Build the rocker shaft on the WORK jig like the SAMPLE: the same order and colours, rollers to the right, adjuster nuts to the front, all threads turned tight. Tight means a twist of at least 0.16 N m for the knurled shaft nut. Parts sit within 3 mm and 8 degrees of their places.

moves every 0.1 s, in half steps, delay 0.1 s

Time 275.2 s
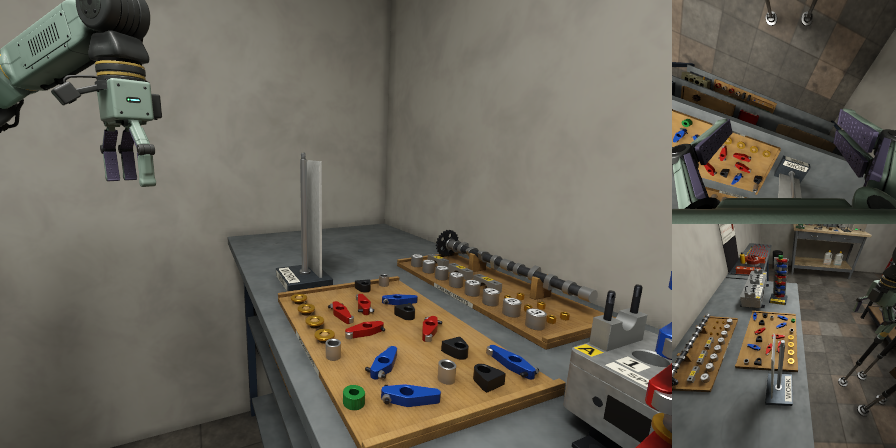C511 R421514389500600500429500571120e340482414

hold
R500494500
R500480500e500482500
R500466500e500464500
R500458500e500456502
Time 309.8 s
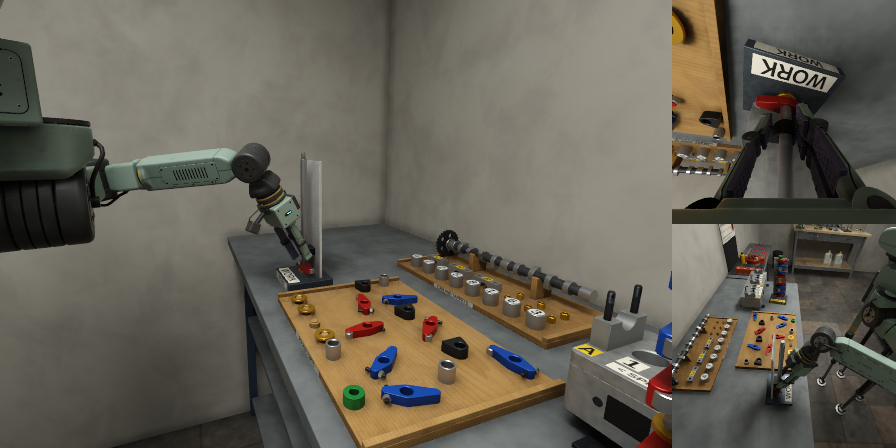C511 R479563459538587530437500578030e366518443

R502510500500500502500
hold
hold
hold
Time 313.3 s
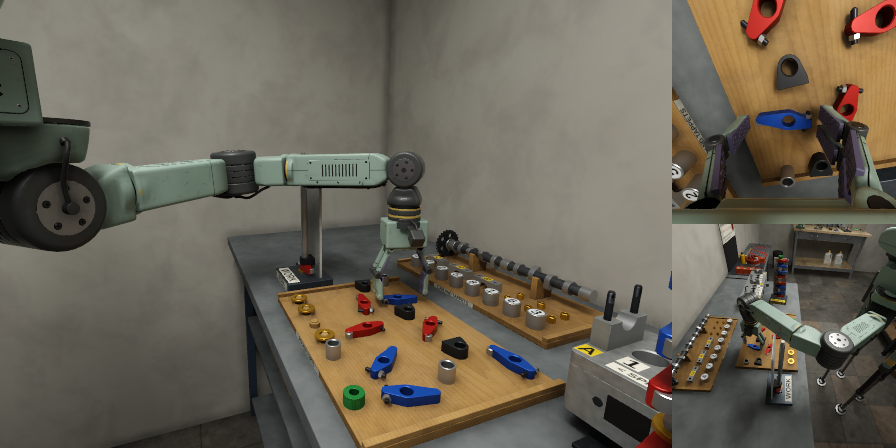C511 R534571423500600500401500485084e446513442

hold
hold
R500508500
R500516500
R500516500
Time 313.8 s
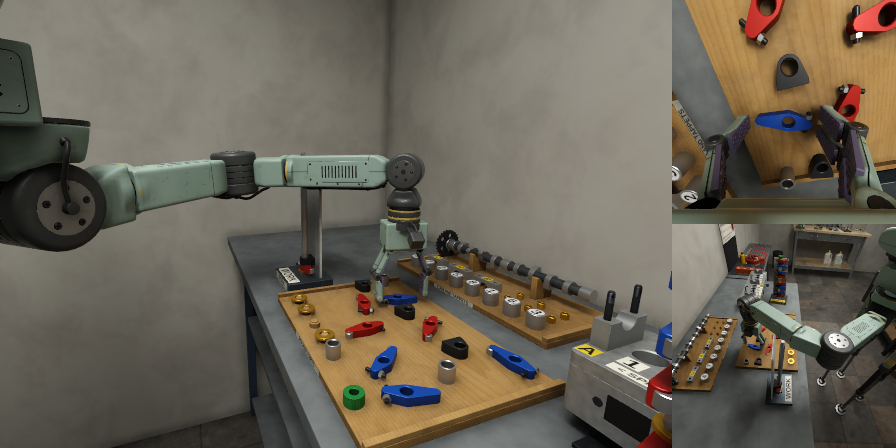C511 R534573423500600500401500485084e446514442

R500512498500500500492
R500506498
hold
hold
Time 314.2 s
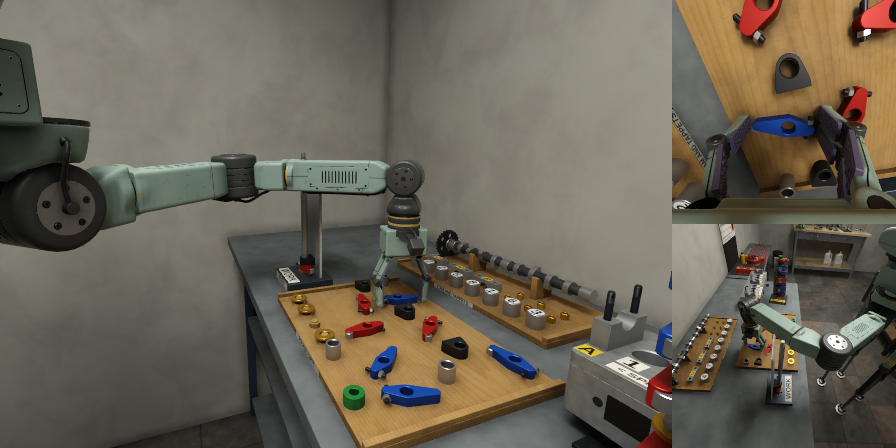C511 R534575423500600500401500485080e446515442

R500496502500500500495
R500480502
R500458500
R500428500500502500500
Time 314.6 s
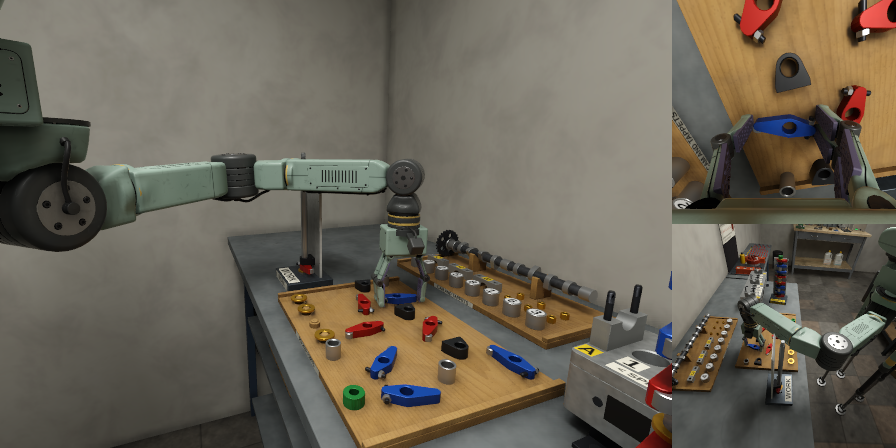C511 R534574423500600500401500485076e446514442

R500404500500506500500
R500384502500516500500
R497372504500526500500
R493366507500534500500
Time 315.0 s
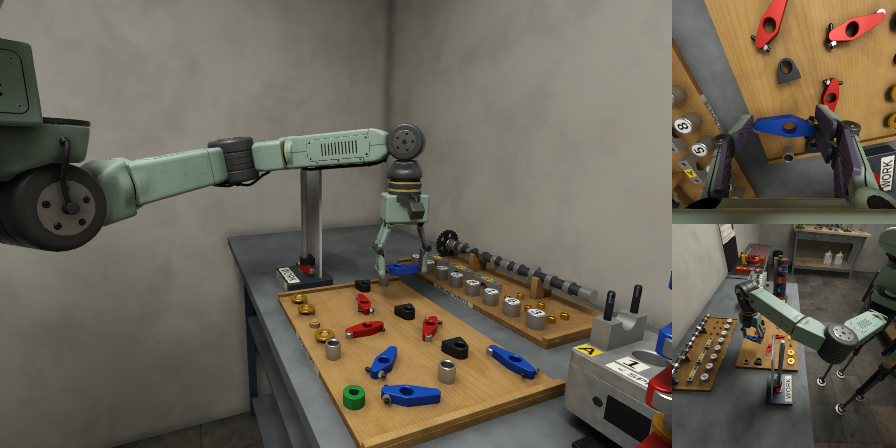C511 R534555423500600500400500491076e446505441

R490368508500540500500
R487368514500546500500
R482370519500548502500
R470378529500550502500
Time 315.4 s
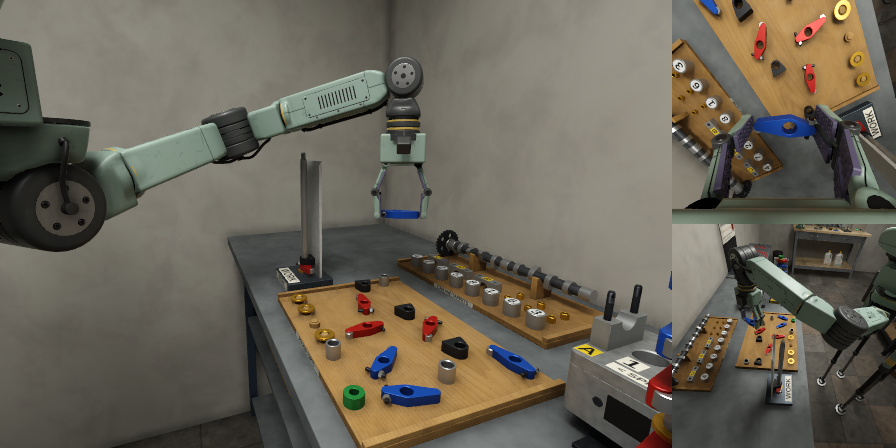C511 R532527425501600500402501519076e446492438

R458384543502552500500
R437408558502550500500
R419430565500548500500e433458508
R401454565500546500500e407466518
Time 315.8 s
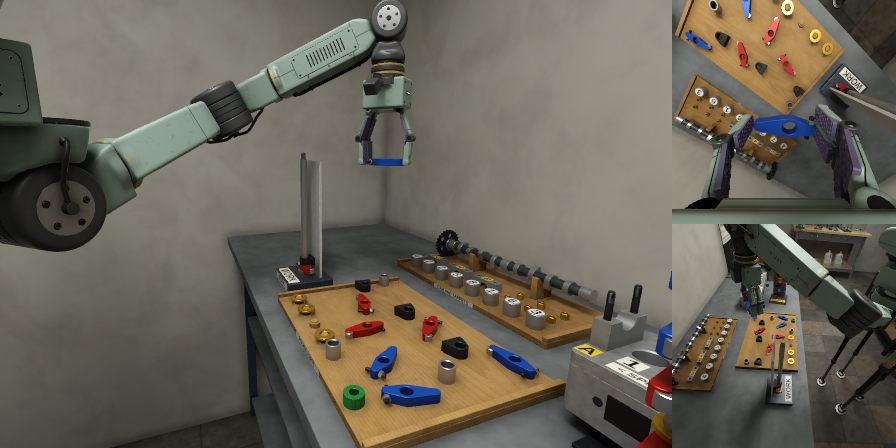C511 R523503434500600500416500554076e442481436

R385470561500546500500e391474521
R382490558500540502500e389490520
R386500557500534502500e396498516
R403506554500524502500e411504510
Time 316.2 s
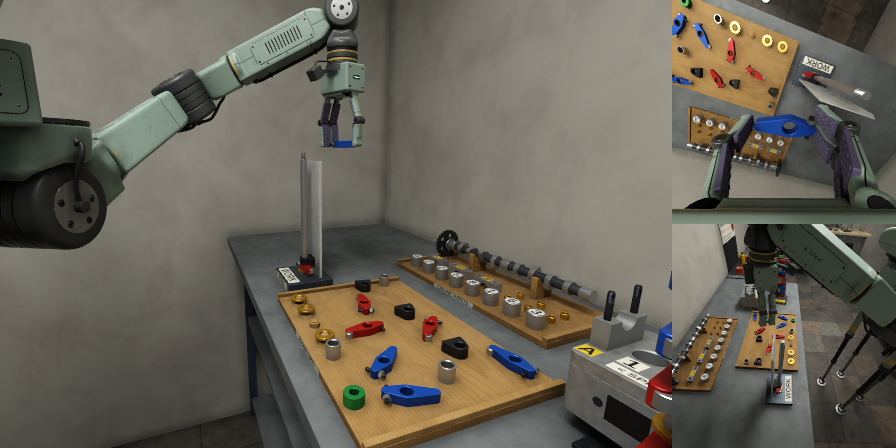C511 R501496447501600500437500578076e420476440

R420506547500514502500e430504506
R445504535500506502500e455504504
R465502522e471502501
R479502513
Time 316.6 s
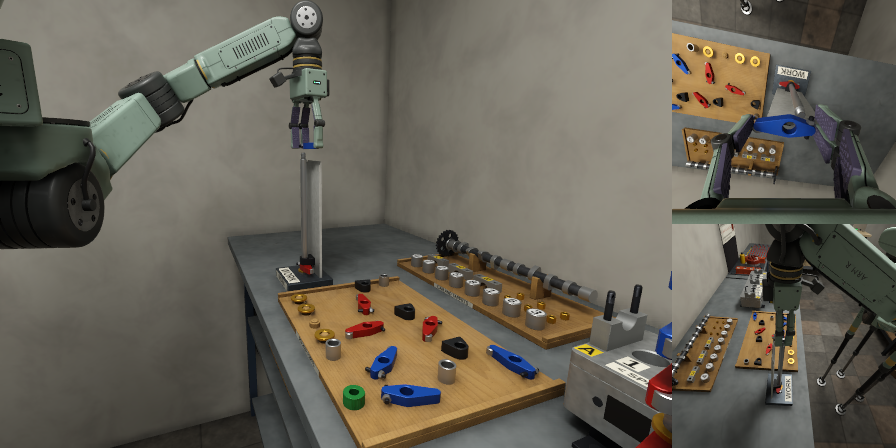C511 R484497457501600500447500585076e405477442

R491502506
hold
R500500502
hold
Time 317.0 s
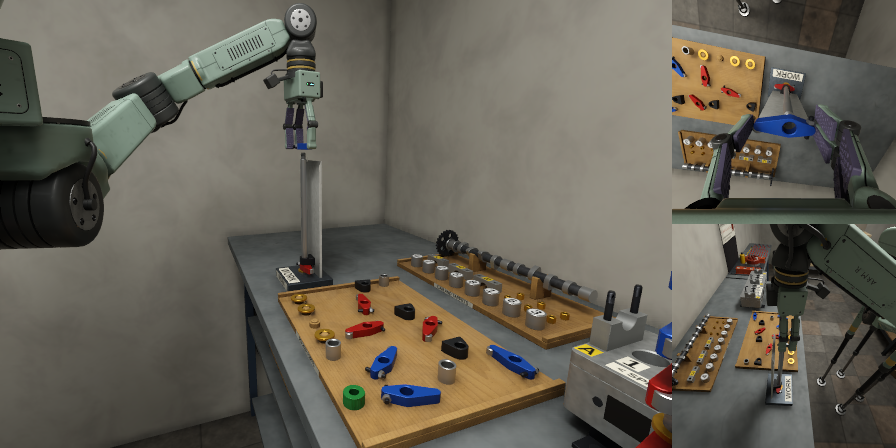C511 R481497459500600500447500585076e402477442

hold
R500508498
R500516498500502500500
R500524500
R500526502
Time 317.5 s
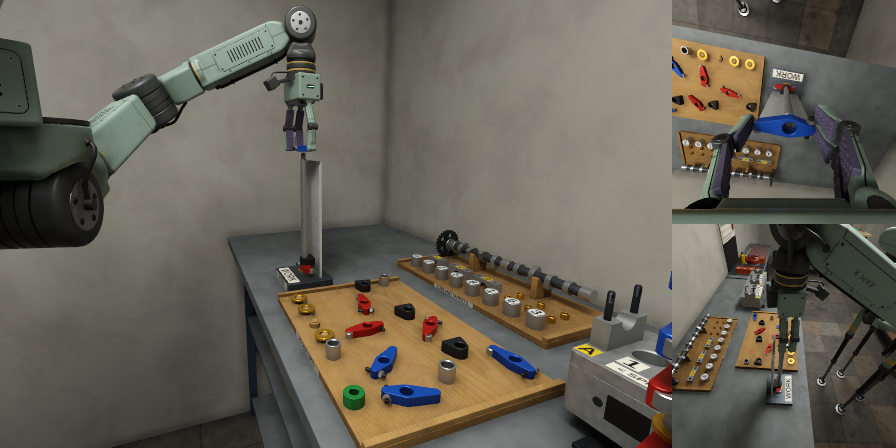C511 R481499459500600500448500585076e402478442

R500528500
R500530500500500498500
R498536500505500493500
R498540500511500484500
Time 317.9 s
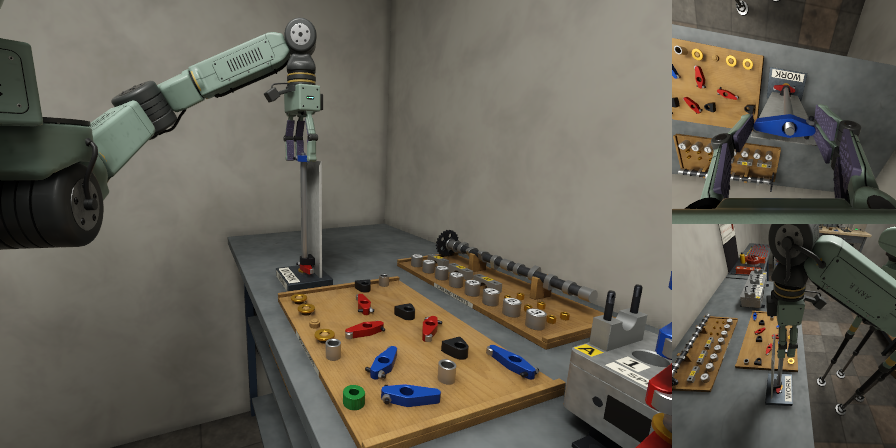C511 R481505459500600500448500585076e400481444

R496544497515500474500
R496542497518500469500
R496542499520500467500
R496540499520500469500
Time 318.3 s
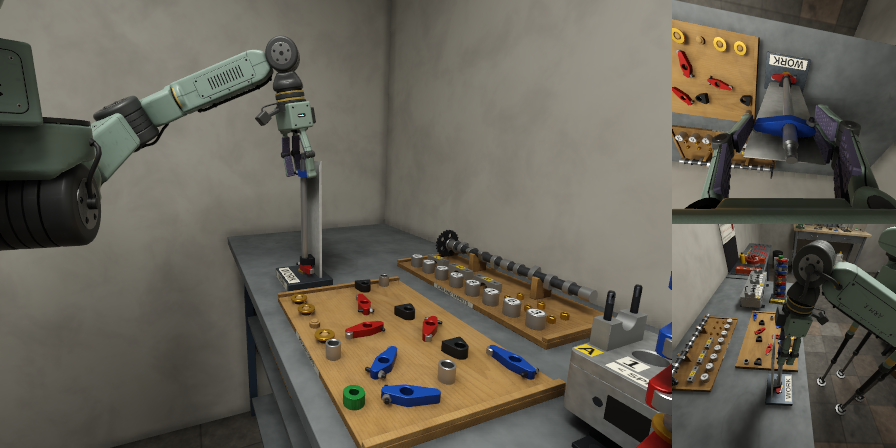C511 R480514459517598511448500585076e387489445

R496546499518500469500
R498552500516500470500
R498564498509500481500
R500574500
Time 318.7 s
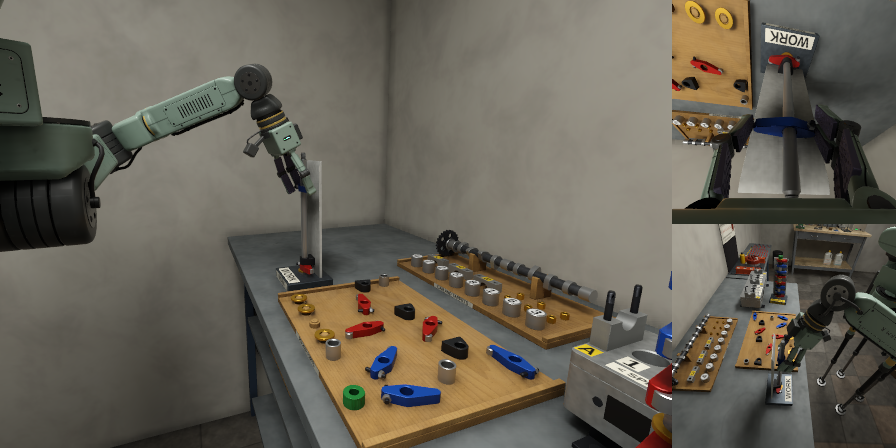C511 R480524458539589524448500585076e372502444

R500584500500500500500
R500584500
R500582500
R500582500
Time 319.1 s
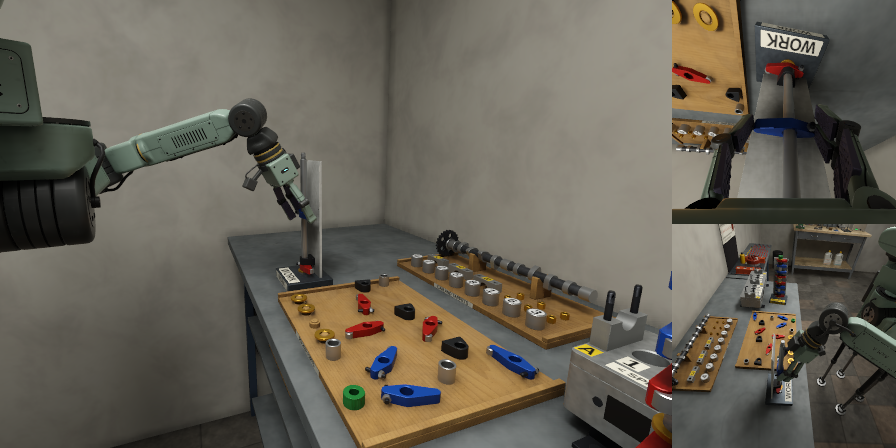C511 R480540458541587525448500585075e368512443

R500580500
R498576500
R498560500
R500542500500500500510
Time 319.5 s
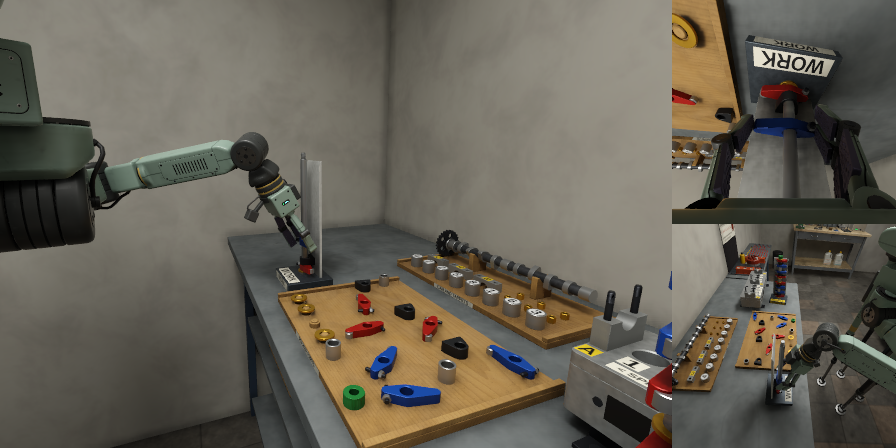C511 R480557458541587525448500585075e366521443

R500522500500500500509
hold
hold
hold
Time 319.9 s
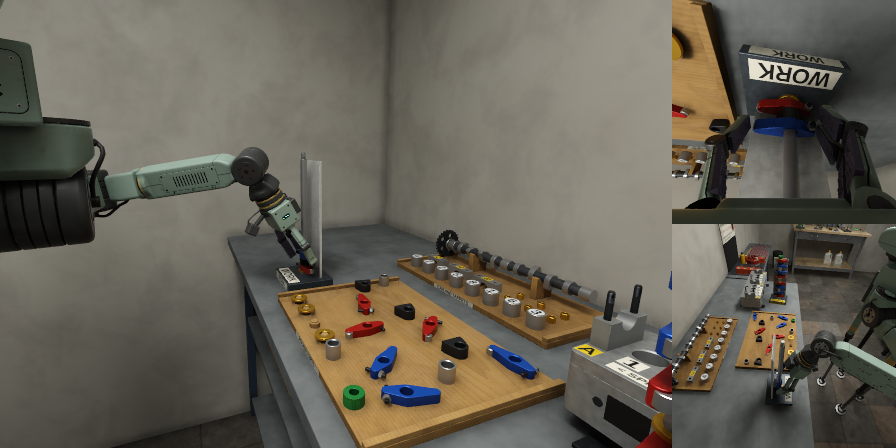C511 R480563458542587525448500585085e365524442

hold
R490484490
R480468478
R469470446
R471484411e480492486
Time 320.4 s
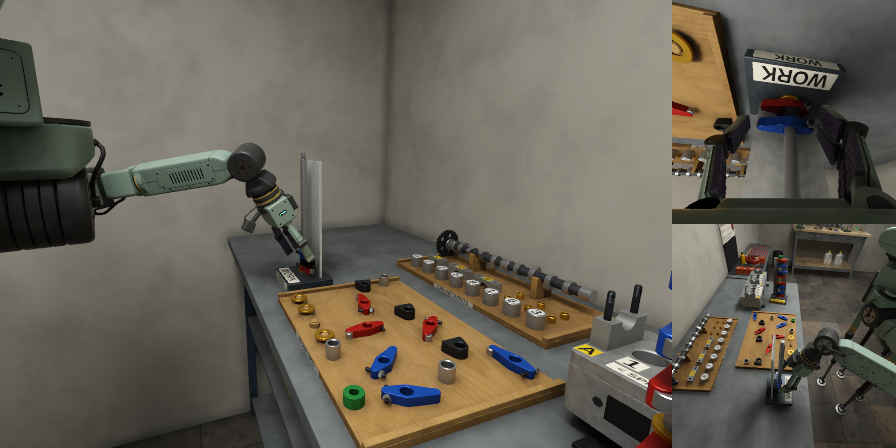C511 R477560456541587525448500585084e363522441

R505496391497500504500e526484515
R549504385495498507460e587474546
R579510390492498513460
R590508394489496516460
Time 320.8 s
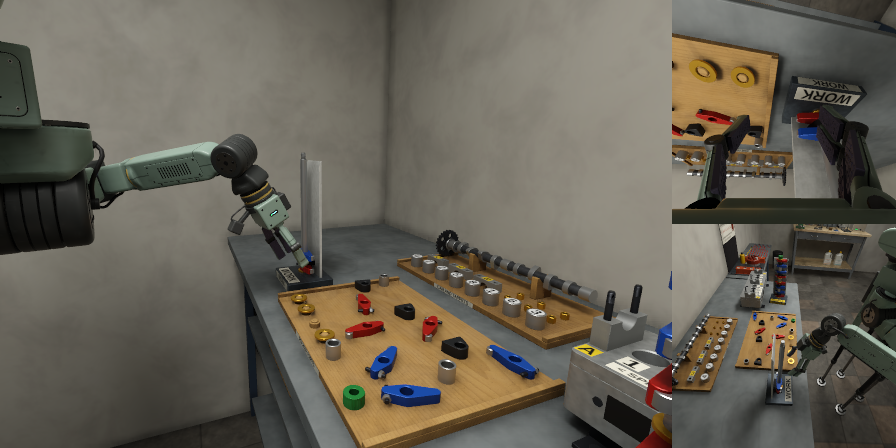C511 R478558435539589525447500585084e368519444

R594510397486496520460
R595508401486496522462
R594506399484496521500e679484498
R590504396484496521500
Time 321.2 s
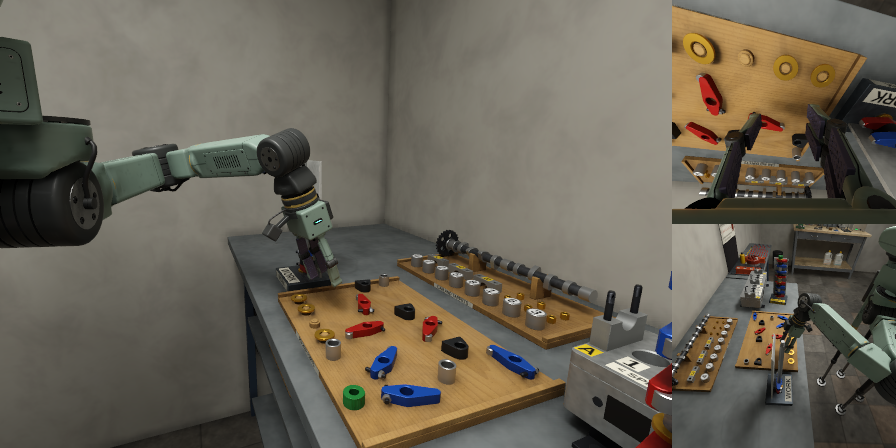C511 R498560414526595518444499583053e406510452

R589504392484496521500
R586502394484496520500
R583500389485496518500
R581500389487496514500
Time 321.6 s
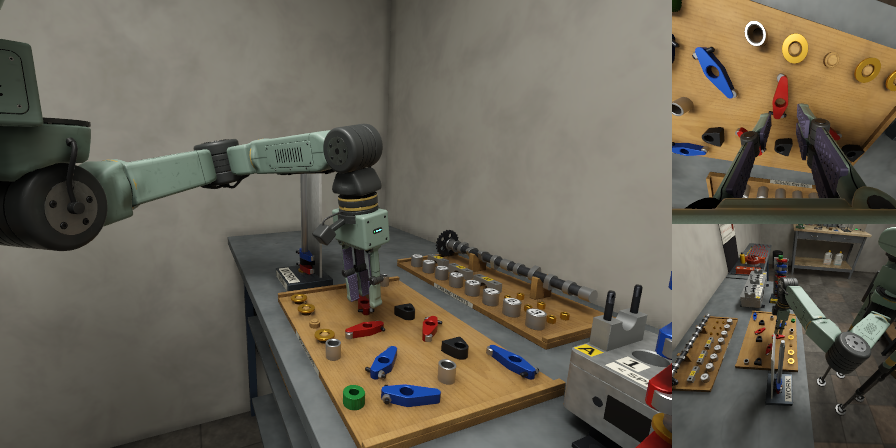C511 R516561391509599507441499581032e441508444

R579502388490498510500
R576506396493498505500
R562516418498498502500e577512435
R543524443e549520456
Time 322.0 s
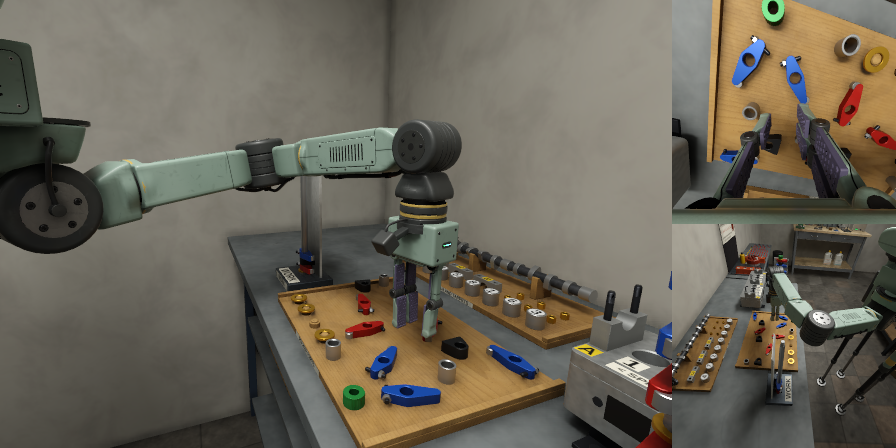C511 R532561368500600500439499580032e466508428

R524530470e524520478
R508528489
R500520500
R500510502
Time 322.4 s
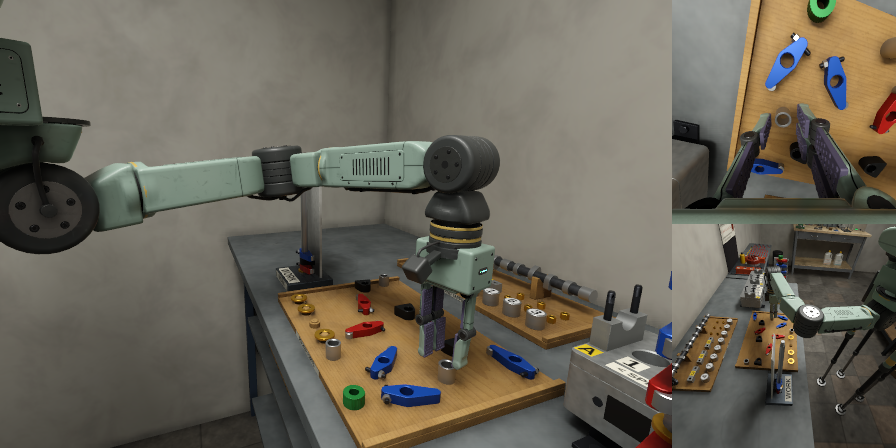C511 R538567360499600501439499579032e473511421

R500504502
hold
hold
R500508500
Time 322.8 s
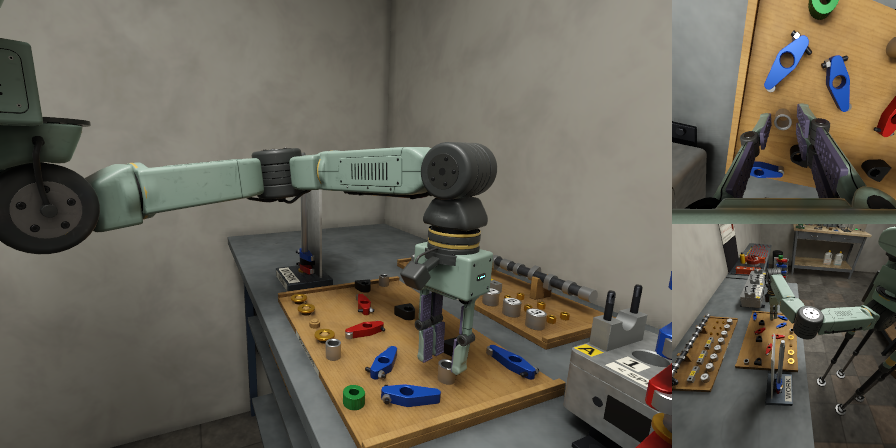C511 R538568360500600500439500579032e473512422

R500516500
R500520500
R500518500
R500514500
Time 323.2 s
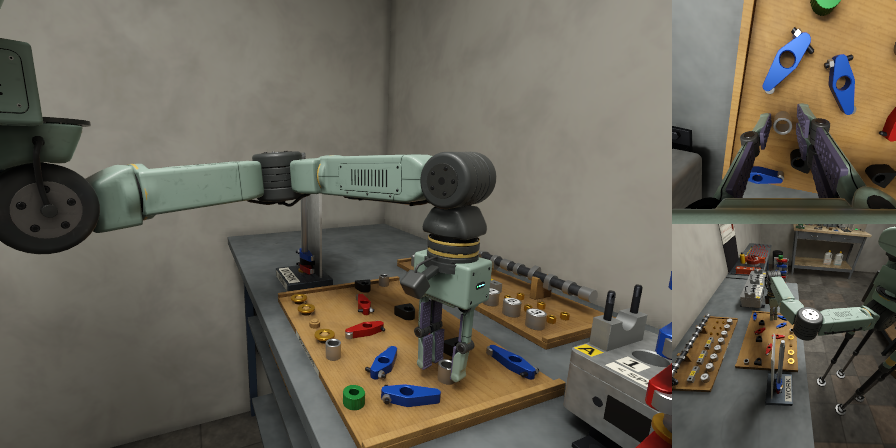C511 R538571360500600500439500579032e473513422

R500512500500500500489
hold
hold
hold
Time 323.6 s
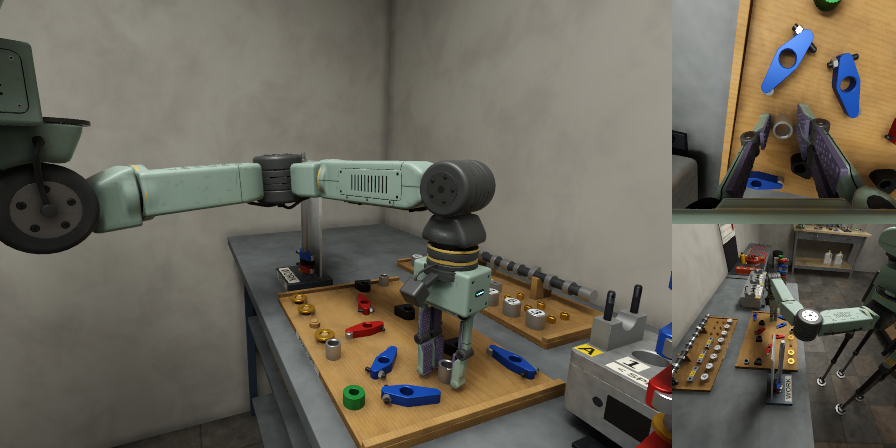C511 R538573360500600500439500579032e473514422

hold
hold
hold
hold
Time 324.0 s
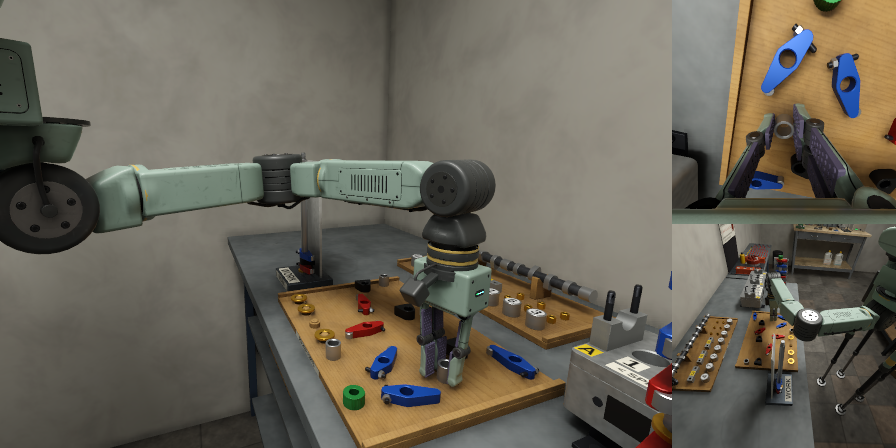C511 R538573360500600500439500579023e473514422

R500496500500500500493
R500480500
R498458500
R497428506
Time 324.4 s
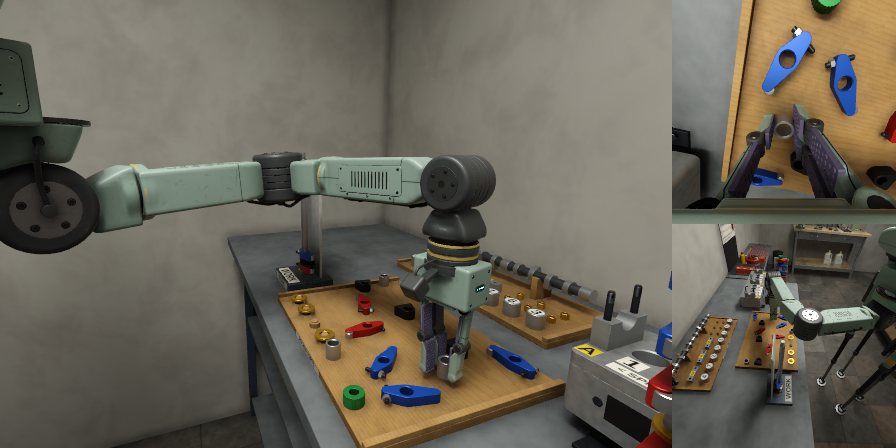C511 R538571360500600500439500579022e473514422

R493404515
R486388534
R477386549
R470386564e446422527
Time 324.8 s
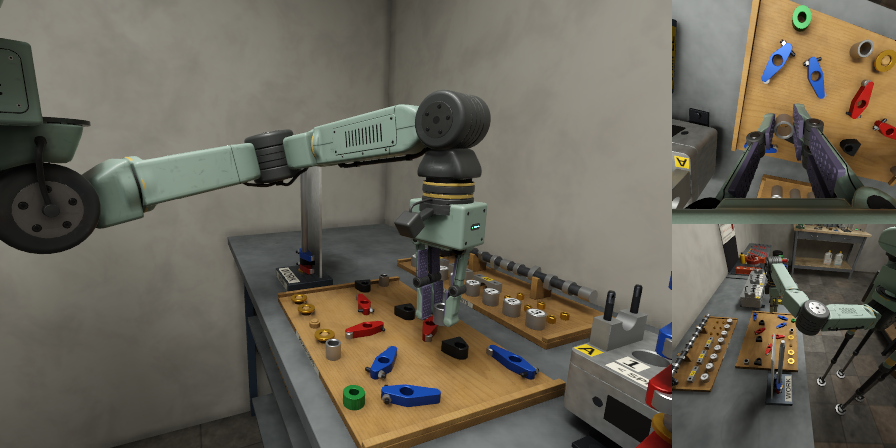C511 R536550365500600500439500579022e470504423

R465392569e440424526
R464396577e440442526
R461402580
R458406584
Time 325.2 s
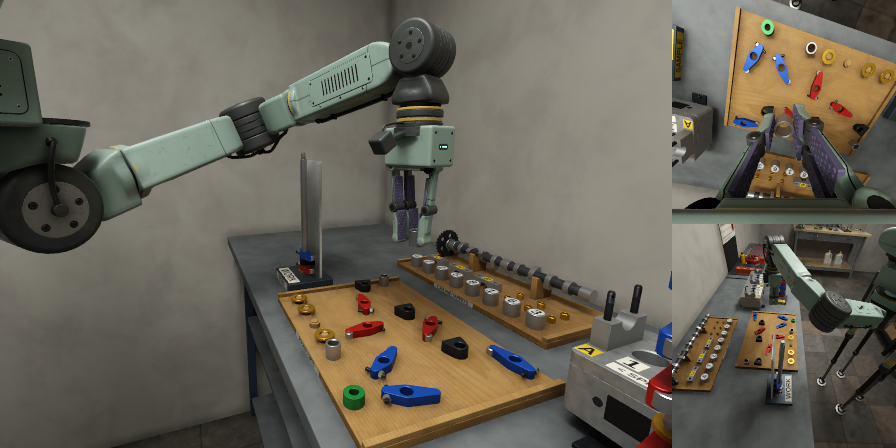C511 R529527380501600500439500579022e458490429

R456408587
R451416591
R447424592
R440430597
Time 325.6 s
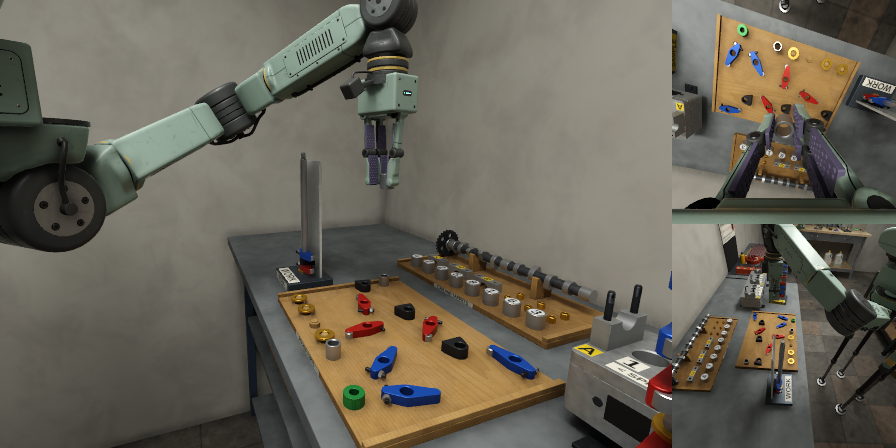C511 R519508398500600500439500579022e446483434

R433440600e423480521
R425454602e409474518
R421468601e402472513
R419482601e401482510
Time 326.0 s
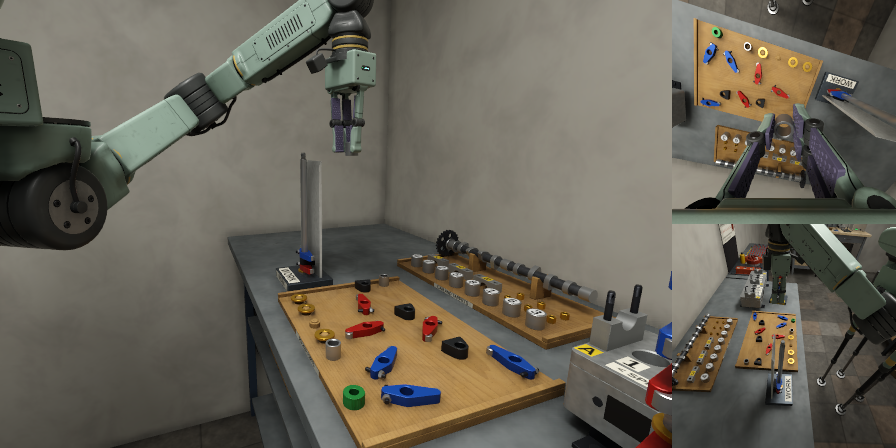C511 R504497420500600500439500579022e429478439

R416490605e405488507
R422496604e416494503
R429496603e429494499
R444498596e450496497
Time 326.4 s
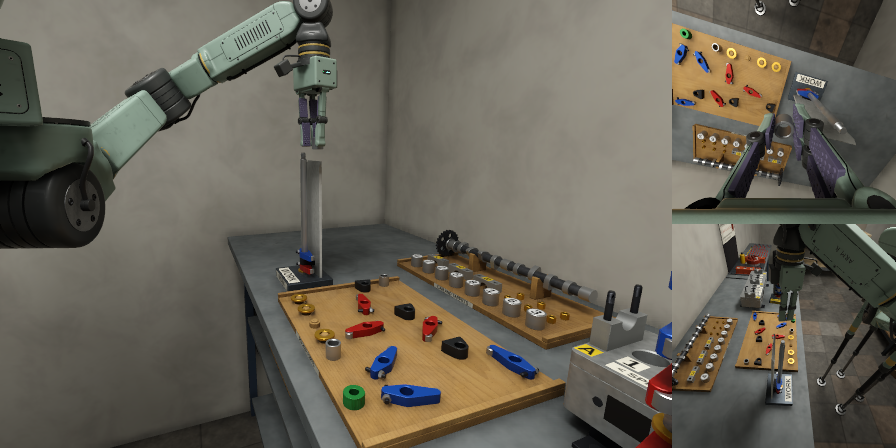C511 R487495442500600500439500579022e409476441

R461500580e470498497
R477502559e486498498
R489502541e494498499
R496502524
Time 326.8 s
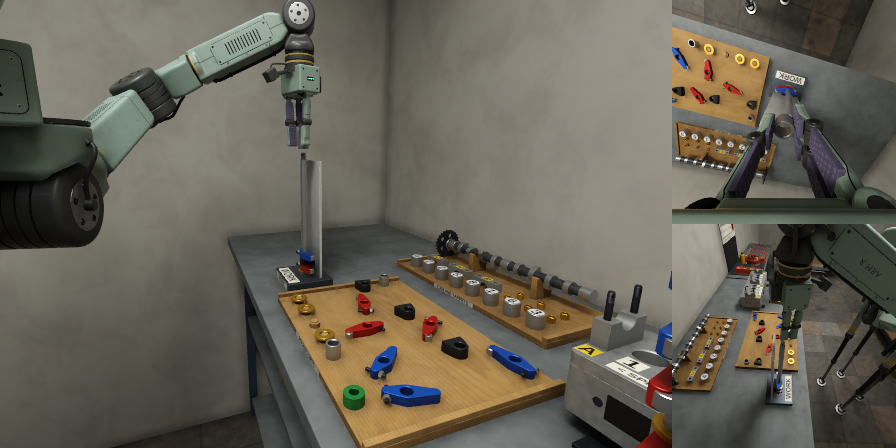C511 R480495458500600500439500579022e402475441

R498502512
hold
hold
hold
hold
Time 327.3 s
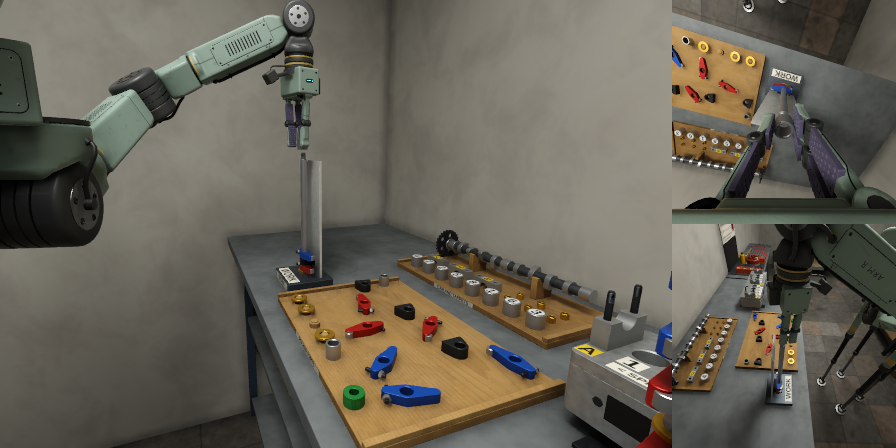C511 R479495460500600500439500579022e401475441

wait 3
R502506500
R502516498
R500524500
R500528500
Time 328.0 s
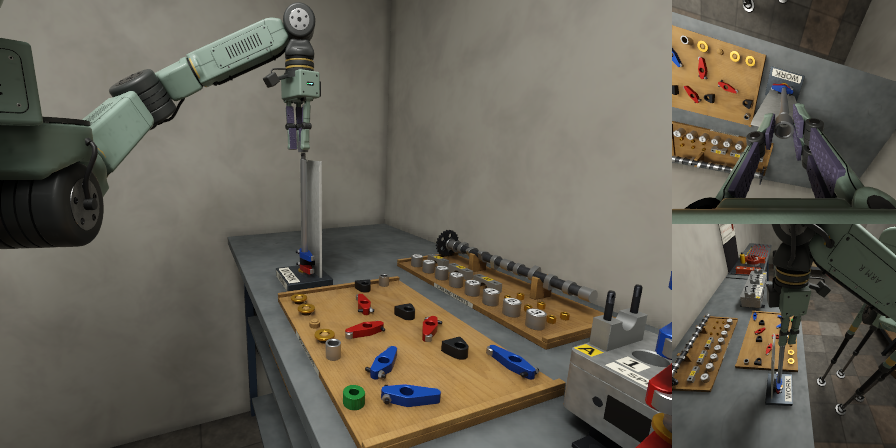C511 R480497460500600500439500579022e401476441

R500528500
R500530500
R500530500500500498500
R500532500503500494500
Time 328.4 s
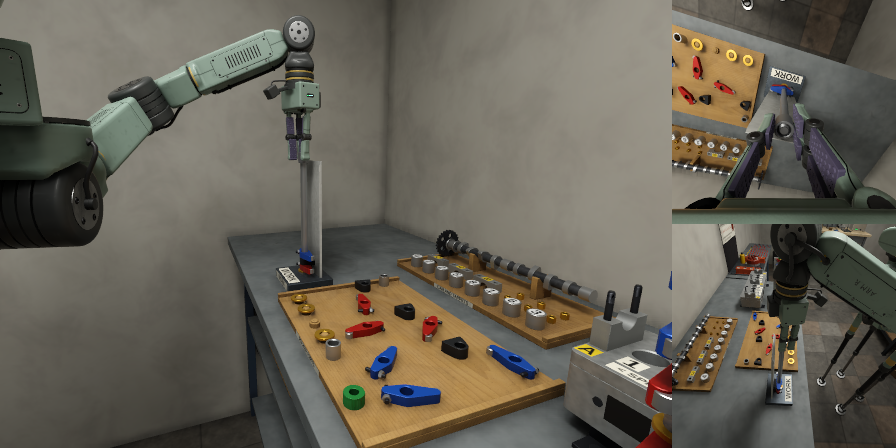C511 R480503460500600501439500579022e399479443

R498538498511500486500
R496542497516500477500
R496546497521500471500
R498542498521500471500
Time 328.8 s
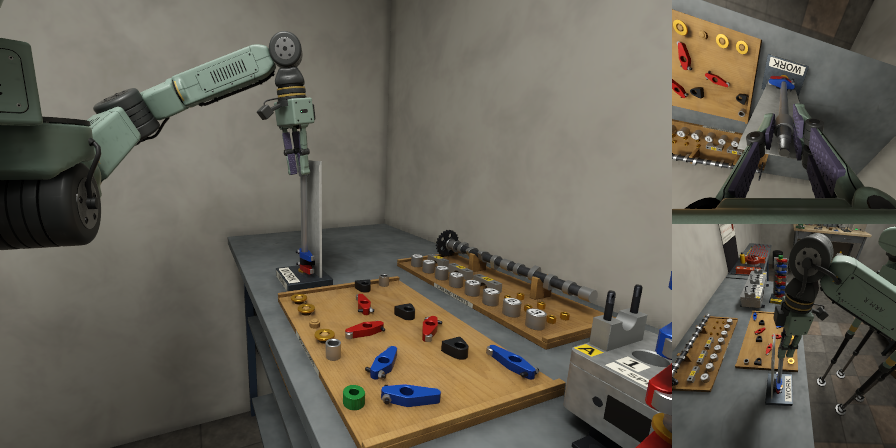C511 R479512460513599510439500579022e390484444

R498542498522500469500
R500544500519502471500
R500552500516502477500
R502562500513500482500
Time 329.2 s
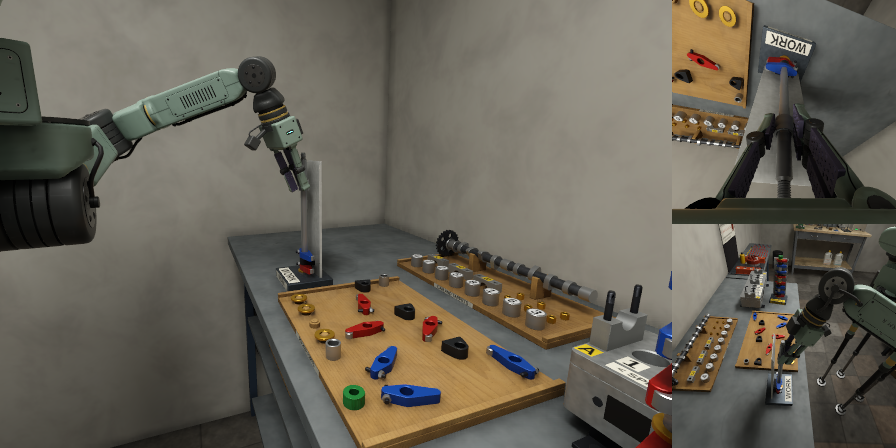C511 R479521459533591525439500579022e375495443

R502574500
R502578500
R504582501
R504584501500500500500
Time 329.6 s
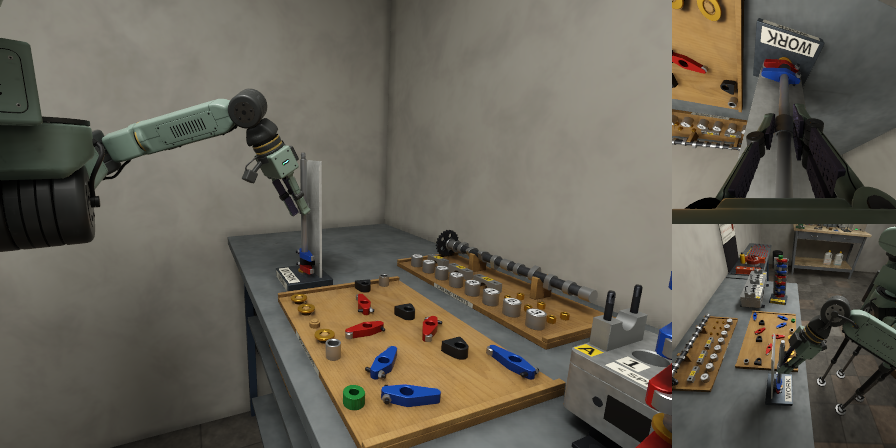C511 R478536459538588530439500579022e368505443

R504582501
R502576500
R502562500
R504548501500500500510
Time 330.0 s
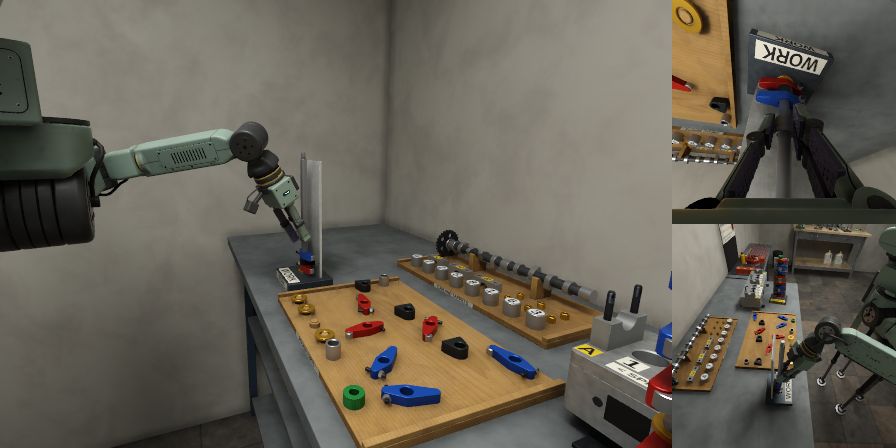C511 R478552459539587530439500579022e366513443

R504526501500500500509
hold
hold
hold
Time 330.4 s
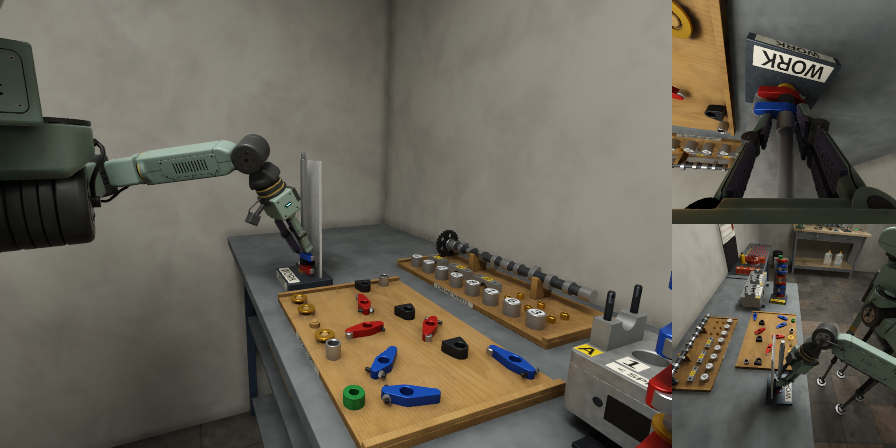C511 R479557459539587530439500579031e366516443

hold
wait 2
R491484494
R478466488
R454450475
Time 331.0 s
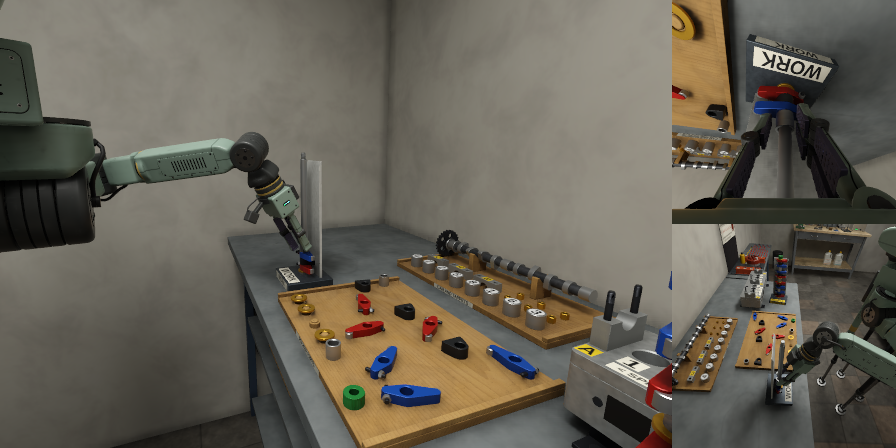C511 R478555458539587530439500579031e365515442

R437442464500500500540
R450430440498496502540
R478426421497492504540
R515428407495486505540
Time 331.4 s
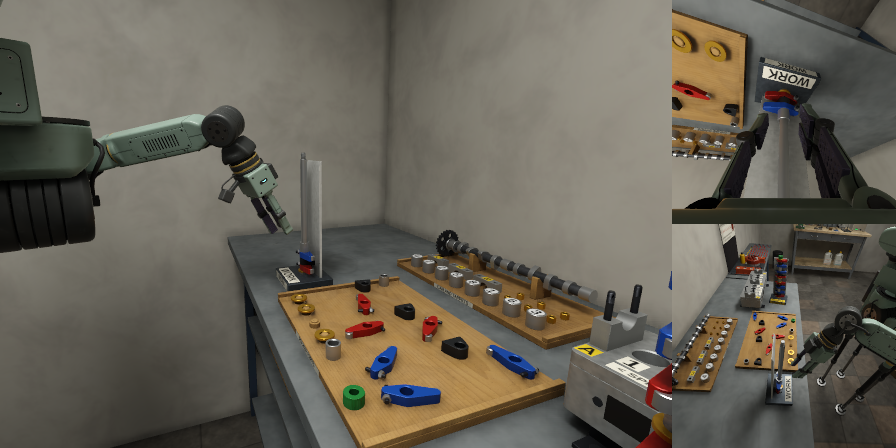C511 R467541449538588530437500578043e356509437

R542430402493482507537
R558436403492480509500
R564440404490478508500e627404519
R568446403488476508500e645432520
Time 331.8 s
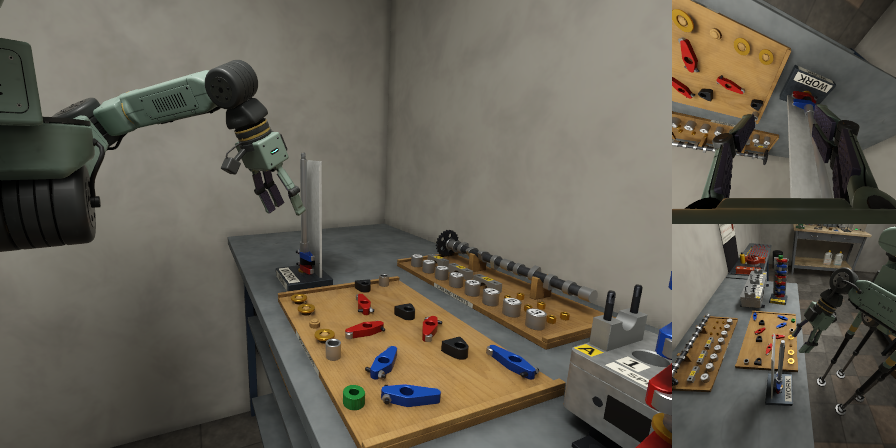C511 R476527429529590531428499569078e371490440

R573452397486474510500e654442512
R573466397486474510500e658458500
R572478393484472509500e662478493
R570494393482472509500e653490483
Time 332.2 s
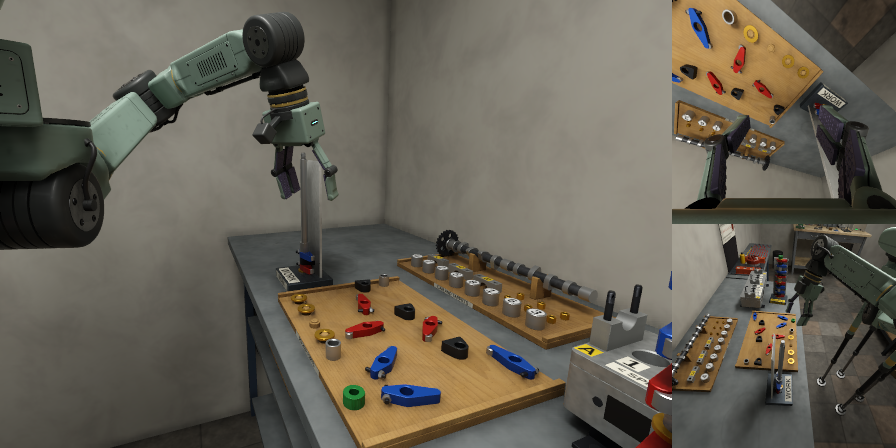C511 R490518407517595527416500554084e403477442

R570508393482472507500e638490470
R569522390482472507500e636512470
R566534392483472505500e624520466
R563548398483472503500
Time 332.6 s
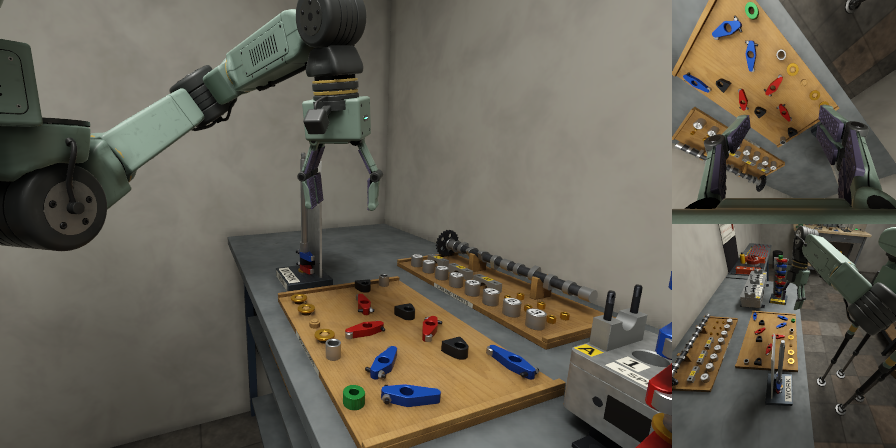C511 R505520383506598517406499535084e434475436

R561558401483472503500
R558570405484474501500e593550468
R555582412486476499500e588568473
R546596425488478500500
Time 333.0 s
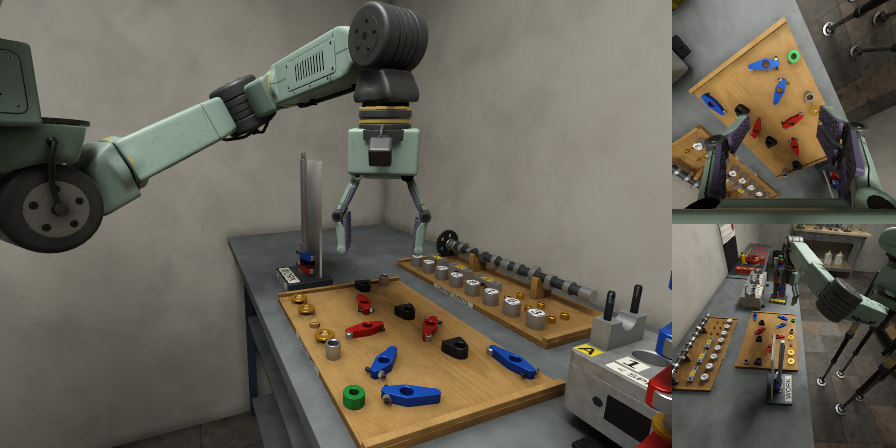C511 R517533363500600507401499515084e455481427

R538606436488480498500
R529614452490482498500
R519612471494486497500
R511596484496490497500
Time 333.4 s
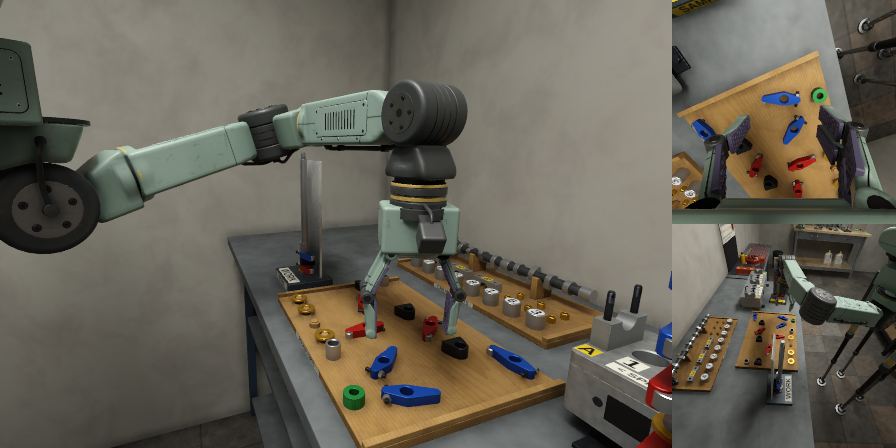C511 R524556350499600501400499501084e469493421

R503574492
R500552498
R500536502
R502518502
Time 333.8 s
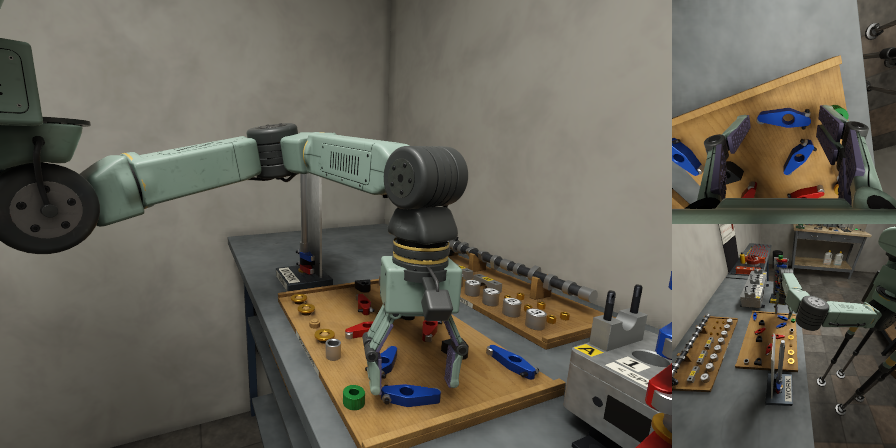C511 R525570349500600500400500498084e472501421

R500510502
hold
hold
hold
